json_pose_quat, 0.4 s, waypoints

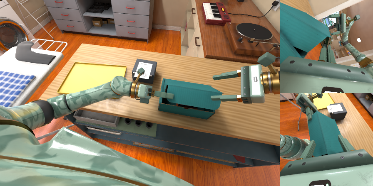R 475 -130 1031, 7 76 -64, 98 7 19, 76. L 408 14 984, 18 -98 -1, -54 -11 83, 3. Base. Head 22 56. Camera 125 27 1384, 52 21 -83, 38 -93 0
{"right": {"position": [0.475, -0.130, 1.031], "rotation": [0.242, -0.587, -0.691, -0.345], "gripper": 0.076}, "left": {"position": [0.408, 0.014, 0.984], "rotation": [0.652, 0.697, -0.143, 0.263], "gripper": 0.003}, "base": [0.000, 0.000, 0.000], "head": [0.385, 0.971]}

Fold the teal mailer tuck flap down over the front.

{"right": {"position": [0.465, -0.092, 1.026], "rotation": [0.254, -0.547, -0.727, -0.329]}, "left": {"position": [0.411, 0.015, 0.968], "rotation": [0.602, 0.669, -0.248, 0.359], "gripper": 0.004}}
